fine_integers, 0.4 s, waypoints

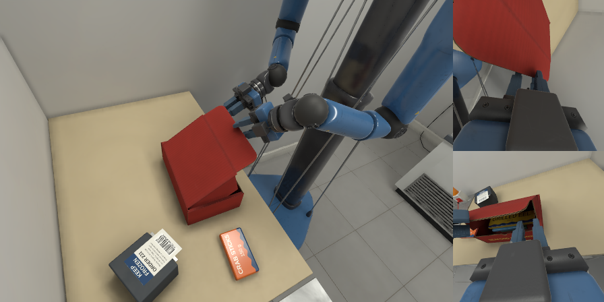R 380 -119 1036, 91 2 -42, -3 -99 -10, 20. L 403 4 1075, 28 -65 -70, 27 -65 71, 28. Base. Camera 772 394 1559, -43 -51 -74, -84 53 12
37990,-11901,103624,-25872,1220,-16494,2041,40262,450,107511,23147,4683,2012,2816,0,0,0

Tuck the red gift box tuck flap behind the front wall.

39351,-10307,109031,-26339,887,-12683,6041,40188,505,107190,23167,4704,2011,2804,3,12,0
